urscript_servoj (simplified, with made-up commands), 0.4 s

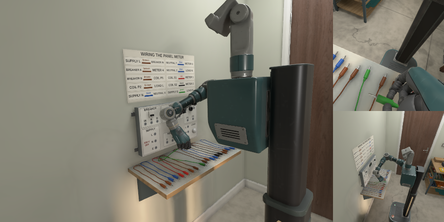R joints 96 24 -113 104 -75 88 85, 421 -76 117, 32 -32 -89, -94 1 -34, 1, tips 18 35 106, 19 56 108, 6 46 63, -11 44 55, -23 42 51. Torso joints 711. Base. Camera -235 580 474, 76 -63 -15, -64 -76 -6
servoj([1.6786, 0.4212, -1.9688, 1.8125, -1.3003, 1.5325, 1.4797])
rq_move(252)
set_thumb([0.018, 0.035, 0.106])
set_index([0.019, 0.056, 0.108])
set_middle([0.006, 0.046, 0.063])
set_ring([-0.011, 0.044, 0.055])
set_little([-0.023, 0.042, 0.051])
set_torso([0.711])
set_base([0.000, 0.000, 0.0000])

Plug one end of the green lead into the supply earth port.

servoj([1.6829, 0.2995, -1.9827, 1.7458, -1.4115, 1.6161, 1.1303])
rq_move(255)
set_thumb([0.020, 0.047, 0.100])
set_index([0.020, 0.045, 0.102])
set_little([-0.022, 0.042, 0.050])
set_base([0.000, 0.000, 0.0002])
